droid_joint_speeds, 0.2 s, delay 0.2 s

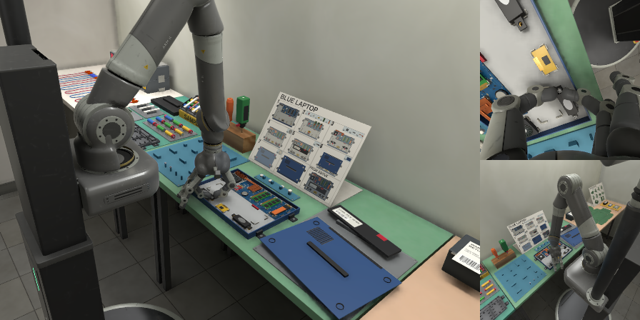R joints 6 31 9 140 -34 12 -122, 389 14 19, -1 -1 -100, -88 47 0, 6, tips 0 -16 158, 30 99 174, 0 13 159, -30 103 174. Torso joints 784. Base. Camera -224 -868 737, 56 68 -47, 79 -61 5

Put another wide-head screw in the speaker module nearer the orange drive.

[0.12, -0.11, 0.12, 0.02, 0.02, 0.12, -0.09, 0.95, 0.000, 0.000, 0.000, 0.000, 0.066, -0.038, 0.000, 0.000, 0.000, 0.000, 0.037, -0.028, 0.000, 0.000, 0.000, 0.00]
